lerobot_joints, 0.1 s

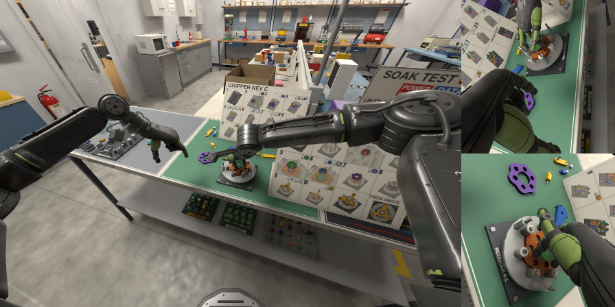R joints 108 20 -114 101 71 -62 66, 505 -35 957, -7 -19 -98, 94 33 -13, 0, tips 55 104 74, 21 73 125, 2 125 122, -17 74 123, -40 122 86. L joints 81 53 -70 89 107 -73 -40, 513 211 1021, 0 0 -100, -29 96 -1, 57, tips 15 2 125, 15 -95 126, 6 -44 74, -10 -40 66, -21 -39 60. Torso joints 421. Base. Head 0 41. Camera 108 2 1397, 75 0 -66, 0 -100 0
{"right_j1.pos": 107.6, "right_j2.pos": 19.8, "right_j3.pos": -114.3, "right_j4.pos": 100.8, "right_j5.pos": 71.2, "right_j6.pos": -62.1, "right_j7.pos": 65.8, "right_grip.pos": 0, "right_thumb_x.pos": 55.3, "right_thumb_y.pos": 103.5, "right_thumb_z.pos": 74.2, "right_index_x.pos": 20.7, "right_index_y.pos": 73.0, "right_index_z.pos": 125.3, "right_middle_x.pos": 2.5, "right_middle_y.pos": 124.7, "right_middle_z.pos": 122.4, "right_ring_x.pos": -17.1, "right_ring_y.pos": 74.1, "right_ring_z.pos": 123.0, "right_little_x.pos": -39.6, "right_little_y.pos": 122.3, "right_little_z.pos": 86.4, "left_j1.pos": 81.3, "left_j2.pos": 52.7, "left_j3.pos": -70.0, "left_j4.pos": 88.7, "left_j5.pos": 107.4, "left_j6.pos": -73.4, "left_j7.pos": -39.6, "left_grip.pos": 59, "left_thumb_x.pos": 14.9, "left_thumb_y.pos": 2.1, "left_thumb_z.pos": 124.5, "left_index_x.pos": 15.1, "left_index_y.pos": -95.5, "left_index_z.pos": 125.6, "left_middle_x.pos": 6.1, "left_middle_y.pos": -43.7, "left_middle_z.pos": 74.5, "left_ring_x.pos": -9.7, "left_ring_y.pos": -39.9, "left_ring_z.pos": 65.9, "left_little_x.pos": -21.1, "left_little_y.pos": -39.3, "left_little_z.pos": 59.6, "t1.pos": 420.5, "forward.pos": 0.0, "left.pos": 0.0, "turn_left.pos": 0.0, "pan.pos": 0.1, "tilt.pos": 41.3}

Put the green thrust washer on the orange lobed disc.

{"right_j1.pos": 107.4, "right_j2.pos": 19.8, "right_j3.pos": -114.4, "right_j4.pos": 100.7, "right_j5.pos": 71.0, "right_j6.pos": -62.1, "right_j7.pos": 65.9, "right_grip.pos": 0, "right_thumb_x.pos": 55.4, "right_thumb_y.pos": 103.6, "right_thumb_z.pos": 74.7, "right_index_x.pos": 20.3, "right_index_y.pos": 75.2, "right_index_z.pos": 125.2, "right_middle_x.pos": 3.2, "right_middle_y.pos": 121.0, "right_middle_z.pos": 124.3, "right_ring_x.pos": -17.1, "right_ring_y.pos": 74.3, "right_ring_z.pos": 123.1, "right_little_x.pos": -39.5, "right_little_y.pos": 123.1, "right_little_z.pos": 84.8, "left_j1.pos": 81.3, "left_j2.pos": 52.7, "left_j3.pos": -70.0, "left_j4.pos": 88.7, "left_j5.pos": 107.4, "left_j6.pos": -73.4, "left_j7.pos": -39.6, "left_grip.pos": 59, "left_thumb_x.pos": 15.0, "left_thumb_y.pos": 2.1, "left_thumb_z.pos": 124.5, "left_index_x.pos": 14.9, "left_index_y.pos": -95.8, "left_index_z.pos": 125.9, "left_middle_x.pos": 6.1, "left_middle_y.pos": -43.7, "left_middle_z.pos": 74.6, "left_ring_x.pos": -9.7, "left_ring_y.pos": -40.3, "left_ring_z.pos": 65.4, "left_little_x.pos": -20.6, "left_little_y.pos": -39.4, "left_little_z.pos": 58.8, "t1.pos": 420.5, "forward.pos": 0.0, "left.pos": -0.1, "turn_left.pos": 0.0, "pan.pos": 0.2, "tilt.pos": 41.3}
